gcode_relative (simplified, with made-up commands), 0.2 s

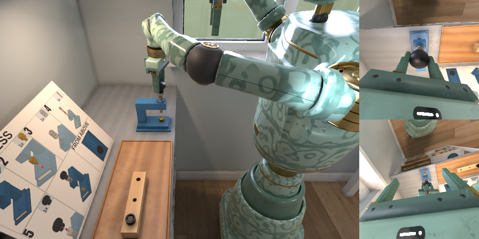R 341 -87 407, 0 0 -100, 0 100 0, 110. L 525 -76 189, 0 1 -100, 21 98 1, 44. Base. Camera 397 641 589, 5 -79 -61, -100 -7 1

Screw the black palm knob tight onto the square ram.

T2 G91 G1 X0.1 Y-0.1 Z-1.1 A0.2 B0.7 C-22.8 S34.0
